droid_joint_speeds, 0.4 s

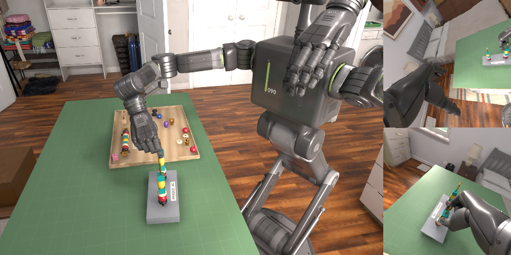R joints 82 40 -77 79 111 -68 -21, 515 -119 143, -27 15 -95, 49 87 -1, 6, tips 16 33 124, 15 61 125, 7 45 63, -10 43 56, -22 41 51. L joints 132 54 -76 112 98 -105 60, 363 218 439, 0 0 -100, -100 0 0, 96, tips 15 12 123, 21 -106 124, 4 -106 125, -13 -107 122, -28 -104 102. Torso joints 314. Base. Camera 887 484 643, -55 -66 -51, -77 64 0

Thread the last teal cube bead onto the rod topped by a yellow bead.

[-0.01, 0.00, 0.00, 0.00, -0.01, 0.01, 0.00, 0.97, -0.003, -0.031, 0.008, -0.004, 0.027, 0.009, 0.000, 0.000, 0.000, 0.000, 0.000, 0.000, 0.000, 0.000, 0.000, 0.00, 0.00, 0.00, 0.00, 0.00, 0.00, 0.00, 0.00, 0.000, 0.000, 0.000, 0.000, 0.000, 0.000, 0.000, 0.000, 0.000, 0.000, 0.000, 0.000, 0.000, 0.000, 0.000, 0.000, 0.000, 0.000, 0.000]
